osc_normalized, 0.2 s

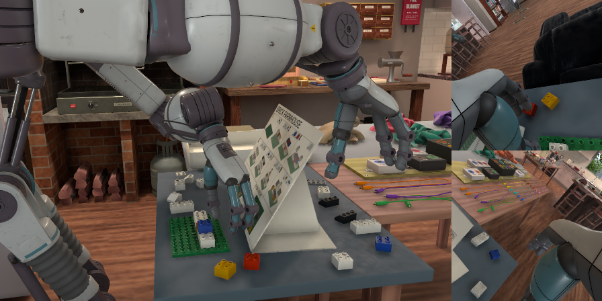R 505 -611 1013, 1 0 -100, 100 -1 1, 119, tips 21 -14 152, 30 130 154, 6 130 155. L 324 -408 864, -1 0 -100, -23 97 0, 56, tips 21 -19 153, 34 -96 154, 9 -97 154. Base. Camera -4 -1130 1224, 40 88 -26, 91 -42 -2

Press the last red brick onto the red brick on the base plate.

[0.000, 0.000, 0.000, 0.000, 0.000, 0.000, -1.00, 0.000, 0.000, 0.000, 0.000, 0.000, 0.000, 0.000, 0.000, 0.000, 0.039, -0.130, -0.036, -0.003, 0.005, 0.330, 0.04, 0.000, 0.000, 0.000, 0.000, 0.000, 0.000, 0.000, 0.000, 0.000, 0.000, 0.000, 0.000]
